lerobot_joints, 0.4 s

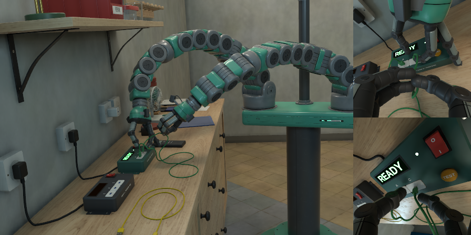R joints 26 19 2 13 24 19 158, 805 -487 872, 43 19 -88, -87 35 -35, 61, tips 0 -18 146, 12 103 128, -12 16 147. L joints -55 24 15 7 31 13 -1, 778 -412 916, 39 -68 -62, -88 -8 -47, 0, tips 0 7 130, 12 -3 130, -12 -2 132. Camera 1986 240 1279, -88 -42 -22, -42 91 -8
{"right_j1.pos": 25.9, "right_j2.pos": 19.3, "right_j3.pos": 2.0, "right_j4.pos": 12.8, "right_j5.pos": 24.3, "right_j6.pos": 18.6, "right_j7.pos": 158.0, "right_grip.pos": 48, "right_thumb_x.pos": 0.0, "right_thumb_y.pos": -17.8, "right_thumb_z.pos": 145.9, "right_index_x.pos": 11.5, "right_index_y.pos": 103.5, "right_index_z.pos": 128.4, "right_middle_x.pos": -11.5, "right_middle_y.pos": 16.3, "right_middle_z.pos": 147.0, "left_j1.pos": -55.4, "left_j2.pos": 23.5, "left_j3.pos": 15.1, "left_j4.pos": 7.1, "left_j5.pos": 31.1, "left_j6.pos": 13.0, "left_j7.pos": -1.2, "left_grip.pos": 0, "left_thumb_x.pos": 0.0, "left_thumb_y.pos": 7.3, "left_thumb_z.pos": 129.9, "left_index_x.pos": 11.5, "left_index_y.pos": -3.1, "left_index_z.pos": 129.7, "left_middle_x.pos": -11.5, "left_middle_y.pos": -2.2, "left_middle_z.pos": 131.7}

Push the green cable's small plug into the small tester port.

{"right_j1.pos": 28.9, "right_j2.pos": 21.2, "right_j3.pos": -2.7, "right_j4.pos": 8.2, "right_j5.pos": 15.3, "right_j6.pos": 24.0, "right_j7.pos": 160.0, "right_grip.pos": 48, "right_thumb_x.pos": 0.0, "right_thumb_y.pos": -18.0, "right_thumb_z.pos": 145.8, "right_index_x.pos": 11.5, "right_index_y.pos": 103.4, "right_index_z.pos": 128.4, "right_middle_x.pos": -11.5, "right_middle_y.pos": 16.2, "right_middle_z.pos": 147.1, "left_j1.pos": -55.4, "left_j2.pos": 23.6, "left_j3.pos": 15.2, "left_j4.pos": 7.1, "left_j5.pos": 31.3, "left_j6.pos": 13.0, "left_j7.pos": -1.5, "left_grip.pos": 0, "left_thumb_x.pos": 0.0, "left_thumb_y.pos": 4.6, "left_thumb_z.pos": 128.1, "left_index_x.pos": 11.5, "left_index_y.pos": -2.4, "left_index_z.pos": 129.3, "left_middle_x.pos": -11.5, "left_middle_y.pos": 1.6, "left_middle_z.pos": 129.5}
